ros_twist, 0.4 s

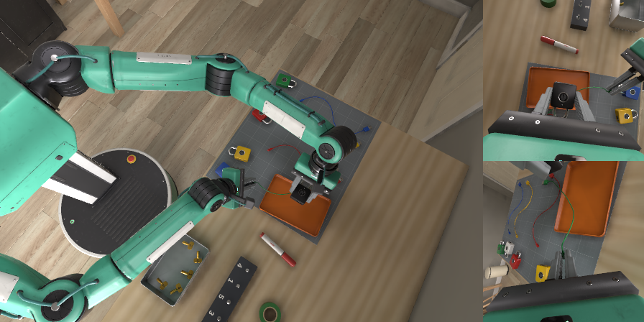R 576 368 57, 24 63 -74, 50 -73 -46, 6. L 717 416 125, 4 -41 -91, -100 -9 0, 44. Camera 688 174 927, -19 25 -95, 79 61 0

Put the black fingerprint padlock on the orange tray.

right_twist: {linear: {x: -0.013, y: -0.003, z: -0.021}, angular: {x: -0.25, y: -0.41, z: 0.50}}
right_gripper: {position: 0.000}
left_twist: {linear: {x: 0.034, y: -0.015, z: -0.059}, angular: {x: 0.14, y: -0.01, z: 0.20}}
left_gripper: {position: 0.031}
